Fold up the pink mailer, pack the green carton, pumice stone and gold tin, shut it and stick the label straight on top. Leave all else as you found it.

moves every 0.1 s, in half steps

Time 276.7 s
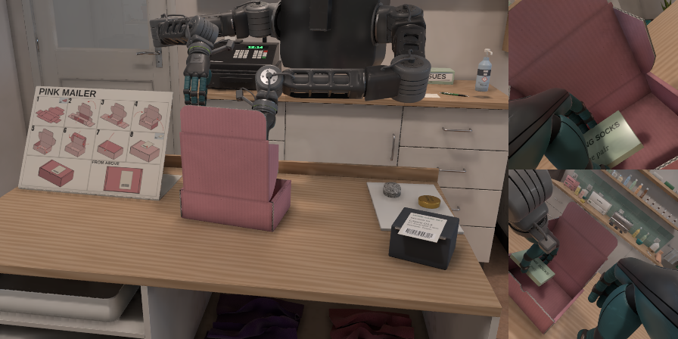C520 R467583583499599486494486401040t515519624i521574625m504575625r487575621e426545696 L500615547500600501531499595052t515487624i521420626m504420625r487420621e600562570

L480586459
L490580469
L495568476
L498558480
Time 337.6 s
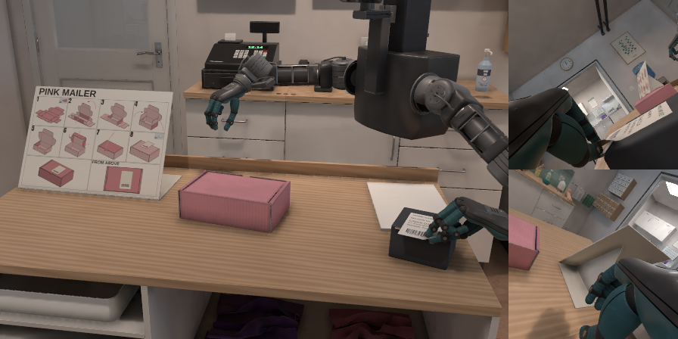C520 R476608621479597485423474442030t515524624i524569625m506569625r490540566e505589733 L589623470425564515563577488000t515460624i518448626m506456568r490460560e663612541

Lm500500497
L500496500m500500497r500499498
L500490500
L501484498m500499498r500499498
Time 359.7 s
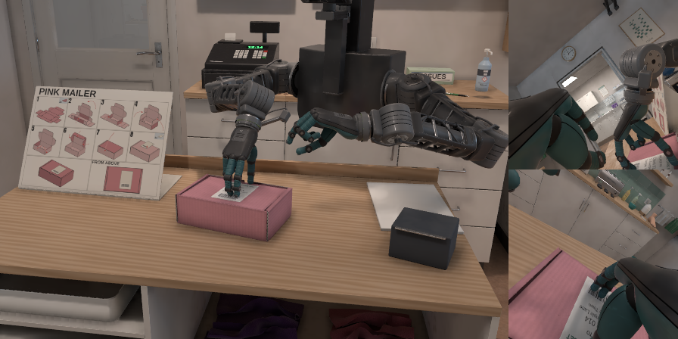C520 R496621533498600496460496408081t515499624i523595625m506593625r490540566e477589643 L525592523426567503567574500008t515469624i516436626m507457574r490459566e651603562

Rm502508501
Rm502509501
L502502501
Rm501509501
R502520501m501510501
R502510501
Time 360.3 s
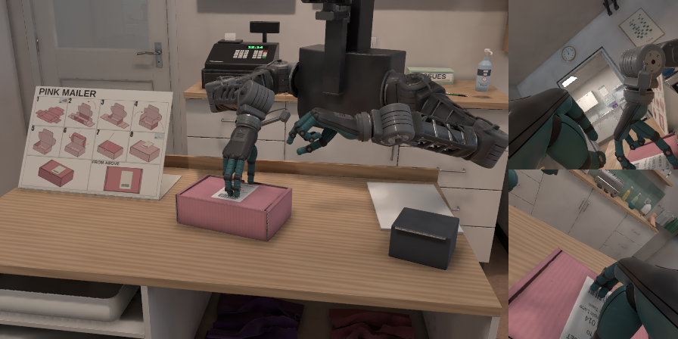C520 R496621533498600497460496409081t515499624i523595625m506593625r490540566e477588643 L525592523426567503567574500008t515469624i516436626m507457574r490459566e651603562

R502498504m501511501e503490499
R506486513e494488506
R511478525e486484508
R522480550m500495499
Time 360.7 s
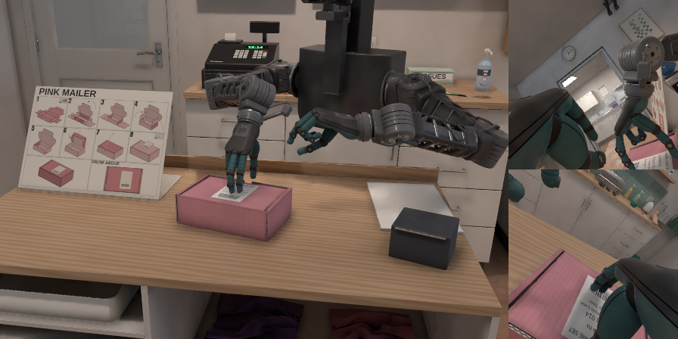C520 R498618536499600499460499408086t515499624i523595625m507604626r490540566e476586644 L526592523426567503568574500008t515469624i516436626m507457574r490459566e651603562

R530492568m499492499
R531510563
R521520544
R511524520m500499500
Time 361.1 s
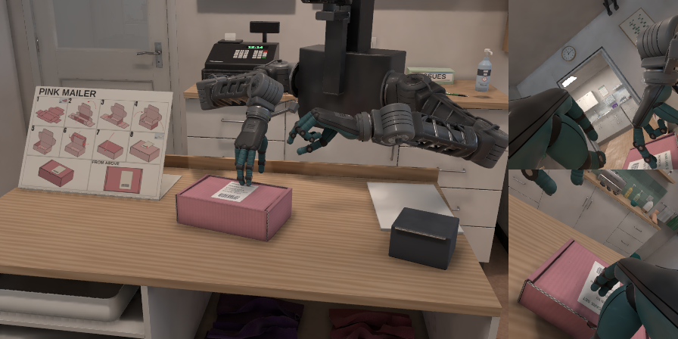C520 R503619547500600499460499408082t515499624i523595625m506596625r490540566e469588650 L526592523426568503568574500008t515469624i516436626m507457574r490459566e651603562

R503524506m500499500
R500520500
R499518502
hold
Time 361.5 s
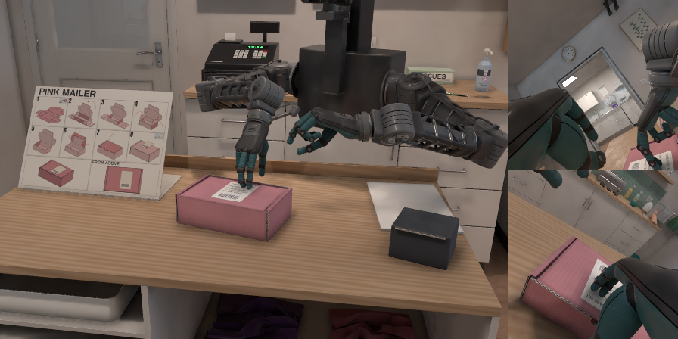C520 R503622547499600497460497408082t515499624i523595625m506595624r490540566e469590651 L525592523426567503568574500008t515469624i516436626m507457574r490459566e651603562

hold
R501516503
Rm500501502
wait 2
R501502503t500491500i500505501m500512502 Lt500512500i500488500
R500484504m500514502 Lt500524500i500476500
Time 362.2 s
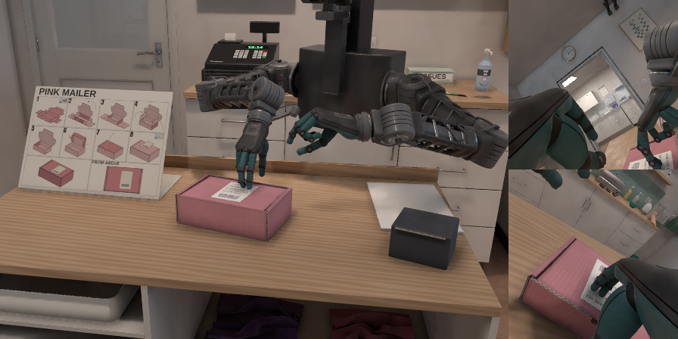C520 R503621547499600497460497408086t515496624i524598626m506595625r490540566e468590651 L525592523426567503568574500012t515472624i515434626m507457574r490459566e651603562

R500454504i500504500m500515500 Lt500524500i500477500
R500424509i500503499m500504499e500460496
R503416527i500503499m500498499e490454510
R505426551m500496499e477464524
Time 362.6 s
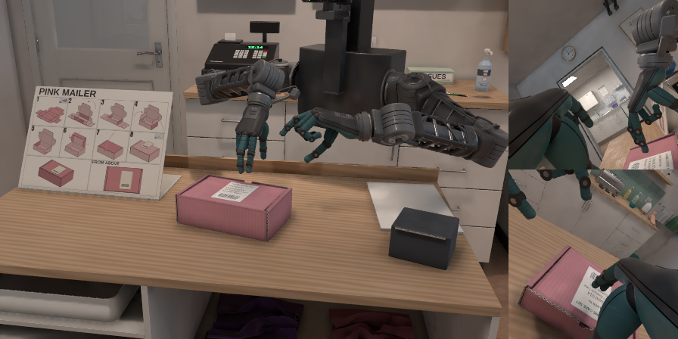C520 R503609550500600499460499408096t515490624i524603625m506608626r490540566e468583651 L526592523426567503568574500047t515496625i515411626m507457574r490459566e651603562

R508442571m500497500
R510448579
R510448579
R510452575
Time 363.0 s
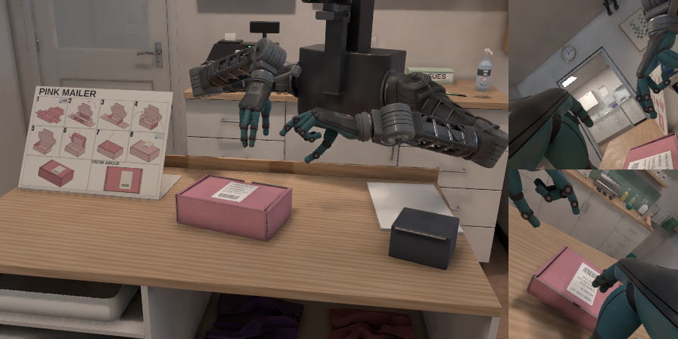C520 R505598565500600498460499408096t515490623i524604625m506605626r490540566e462580658 L526592523426567503568574500048t515496624i515411626m507457574r490459566e651603562

R509460565
R507472548502500501500
R504484525
R502494508
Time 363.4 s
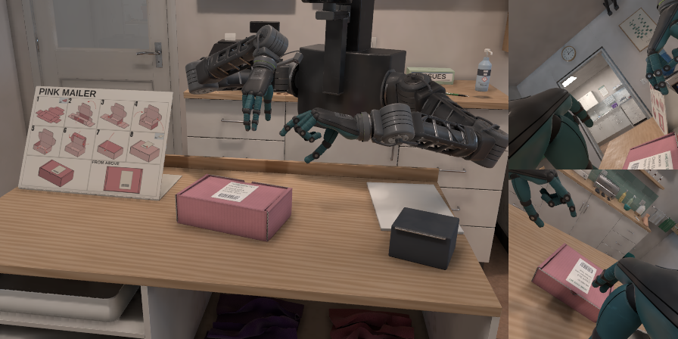C520 R507591575499600499460499408096t515490623i524604625m506605626r490540566e459578662 L525592523426567503568574500048t515496624i515411626m507457574r490459566e651603562

hold
hold
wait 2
L498500499
hold
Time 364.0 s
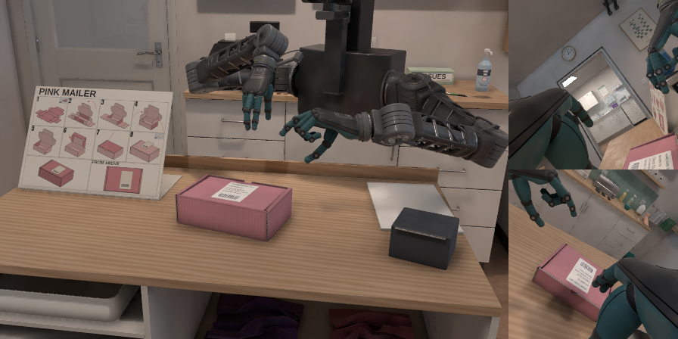C520 R507591575499600499460499408096t515490623i524604625m506605626r490540566e459577662 L525592523426568503568574500048t515496624i515411626m507457574r490459566e651603562

L498500499
hold
hold
hold
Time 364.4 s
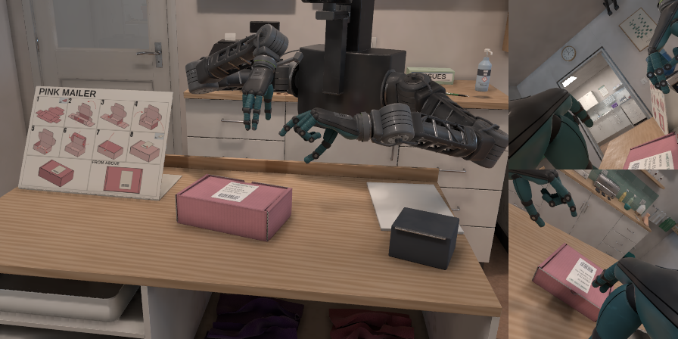C520 R506591575499600499460499408096t515490623i524604625m506605626r490540566e459577662 L525592523426568503568574500048t515496624i515411626m507457574r490459566e651603562

hold
hold
hold
hold
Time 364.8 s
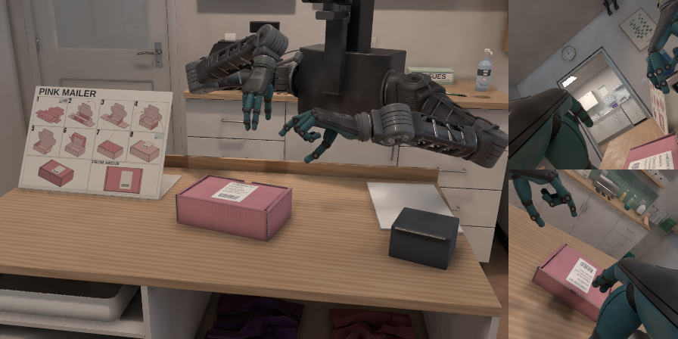C520 R506591575499600499460499408096t515490623i524604625m506605626r490540566e459577662 L525592523426568503568574500048t515496624i515411626m507457574r490459566e651603562

done
